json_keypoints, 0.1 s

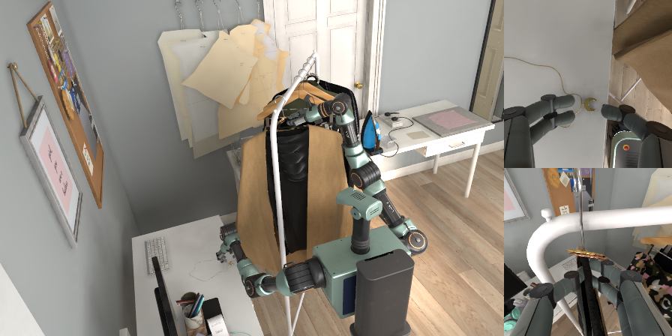R 539 73 794, 59 69 -42, 76 -65 1, 0, tips 0 -8 144, 12 8 147, -12 2 144. L 635 423 29, 21 6 -97, 1 -100 -6, 33, tips 0 26 129, 12 -25 131, -12 -24 131. Camera -905 595 1545, 83 -19 -53, -28 -95 -10
{"right": {"points": [467.7, -9.2, 844.1, 531.0, 79.9, 793.7, 546.3, 67.0, 793.8], "thumb": [0.0, -8.1, 144.0], "index": [11.5, 8.1, 146.7], "middle": [-11.5, 2.4, 144.0]}, "left": {"points": [609.8, 415.2, 146.1, 635.6, 396.5, 27.5, 635.2, 449.3, 30.8], "thumb": [0.0, 25.5, 129.4], "index": [11.5, -24.7, 131.0], "middle": [-11.5, -24.3, 130.7]}}

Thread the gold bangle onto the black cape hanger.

{"right": {"points": [465.3, -11.4, 847.6, 528.8, 78.2, 798.2, 544.0, 65.2, 798.3], "thumb": [0.0, 12.5, 131.6], "index": [11.5, -10.8, 136.9], "middle": [-11.5, -10.5, 137.3]}, "left": {"points": [608.8, 414.8, 147.0, 634.7, 395.9, 28.4, 634.3, 449.0, 31.7], "thumb": [0.0, 25.3, 129.5], "index": [11.5, -24.9, 130.9], "middle": [-11.5, -24.3, 130.6]}}
